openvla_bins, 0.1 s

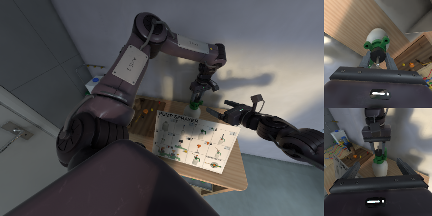R 277 -9 531, -41 -37 83, 90 -33 29, 110. L 214 -60 672, -1 64 77, -93 27 -24, 42. Base. Head 48 48. Camera 711, 0 -67 -75

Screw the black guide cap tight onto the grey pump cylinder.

128 128 129 128 128 128 255 128 126 126 128 128 128 125 128 128 128 128 128
